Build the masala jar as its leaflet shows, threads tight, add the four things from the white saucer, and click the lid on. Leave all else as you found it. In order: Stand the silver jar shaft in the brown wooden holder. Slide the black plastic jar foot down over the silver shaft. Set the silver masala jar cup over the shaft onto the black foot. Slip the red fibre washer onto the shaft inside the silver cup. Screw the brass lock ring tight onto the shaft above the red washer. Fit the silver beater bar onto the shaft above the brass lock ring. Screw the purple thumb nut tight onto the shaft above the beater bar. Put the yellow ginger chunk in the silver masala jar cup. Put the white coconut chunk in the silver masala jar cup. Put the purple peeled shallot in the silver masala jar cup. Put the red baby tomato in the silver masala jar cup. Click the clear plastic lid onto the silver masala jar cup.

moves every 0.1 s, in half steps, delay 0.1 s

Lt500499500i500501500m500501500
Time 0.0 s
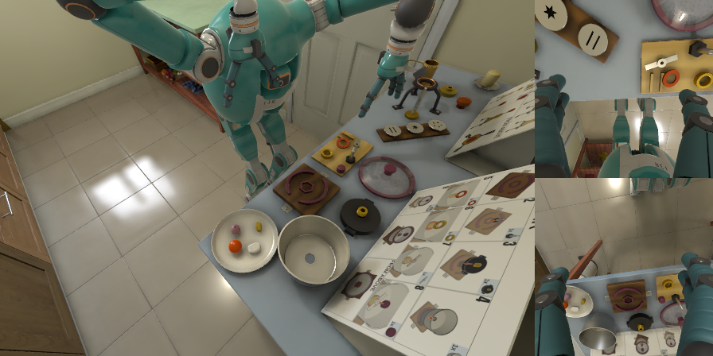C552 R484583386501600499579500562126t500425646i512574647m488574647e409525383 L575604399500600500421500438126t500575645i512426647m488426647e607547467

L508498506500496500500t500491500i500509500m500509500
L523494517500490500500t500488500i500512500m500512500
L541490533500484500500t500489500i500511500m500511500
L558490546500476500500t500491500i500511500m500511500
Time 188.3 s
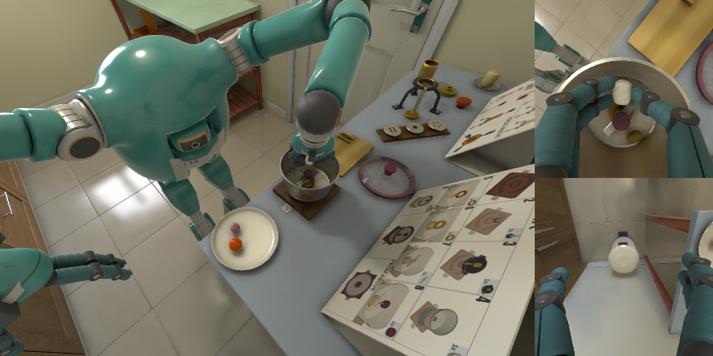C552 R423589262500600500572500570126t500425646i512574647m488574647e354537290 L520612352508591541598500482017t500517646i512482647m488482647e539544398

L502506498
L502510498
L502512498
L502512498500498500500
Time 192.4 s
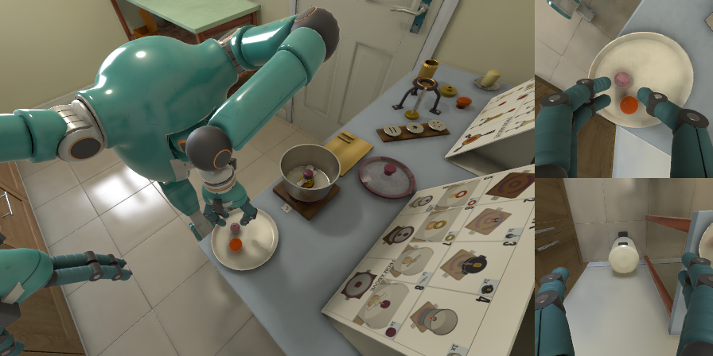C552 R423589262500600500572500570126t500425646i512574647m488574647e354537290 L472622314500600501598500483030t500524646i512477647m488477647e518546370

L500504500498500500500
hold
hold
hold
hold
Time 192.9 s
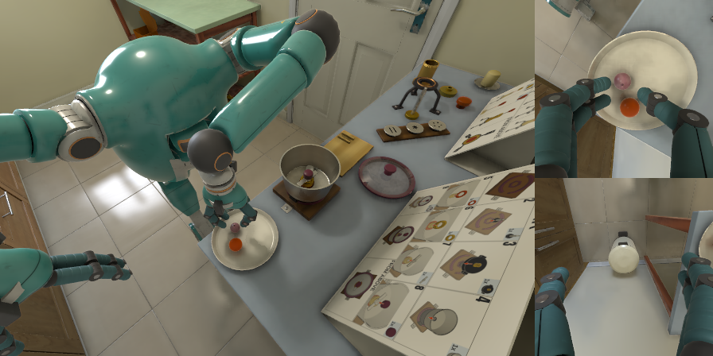C552 R423589262500600500572500570126t500425646i512574647m488574647e354537290 L472623314500600500598500483030t500524646i512477647m488477647e518547370

L500506502t500497499i500502499m500502499
L502514502t500496499i500503499m500503499
L502522502t500498500i500502500m500501500
L500526502t500498500i500502500m500502500
L498526502t500501501i500499501m500499501
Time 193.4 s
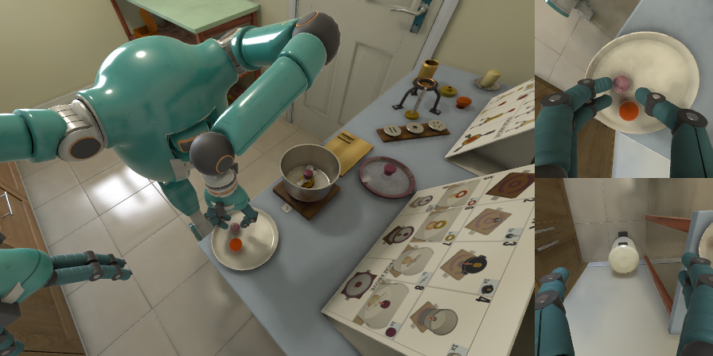C552 R423589262500600500572500570126t500425646i512574647m488574647e354537290 L472626314500600500598500483025t500522645i512479646m488479646e519548369

L500522500
L500516500
L500512500i500499500
hold
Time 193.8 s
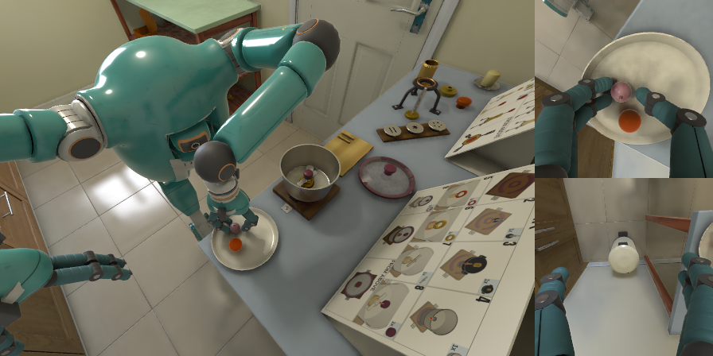C552 R423589262500600500572500570126t500425646i512574647m488574647e354537290 L472630314500600500598500482027t500522646i512479647m488478647e519550369

hold
hold
Lt500494500i500505500m500506500
hold
Lt500494500i500505500
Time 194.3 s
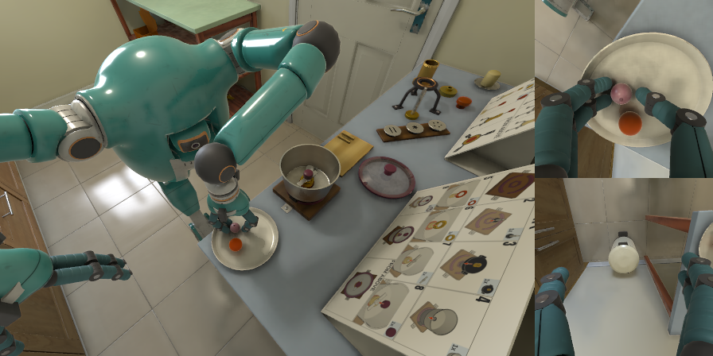C552 R423589262500600500572500570126t500425646i512574647m488574647e354537290 L472631314500600500598500483026t500522646i512479647m488479647e519551368

Li500505500
Lt500499500i500503500m500501500
Lt500495498i500503499m500504499
hold
Lt500494498m500505499
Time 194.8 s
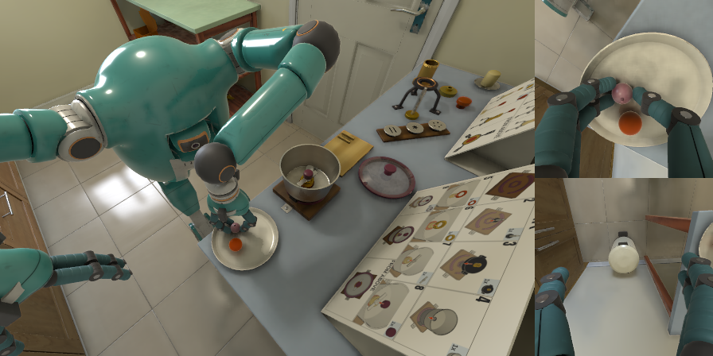C552 R423589262500600500572500570126t500425646i512574647m488574647e354537290 L472631314500600500598500482018t500518646i512483647m488482647e519551368

Li500503499
hold
hold
L500492500
L500482500e496484504
